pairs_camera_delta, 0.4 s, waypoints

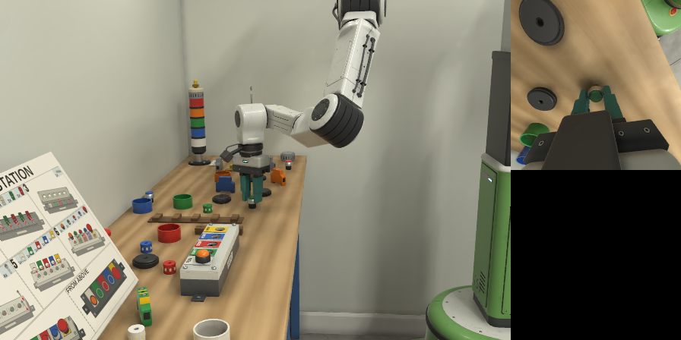R -9 76 1517, 3 97 23, 80 12 -59, 29. Base. Camera 459, -3 -97 -23

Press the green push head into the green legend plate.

position x=+0 y=-1 z=+0 grip=-29 | base forward=+0 left=+0 turn_left=+0.0
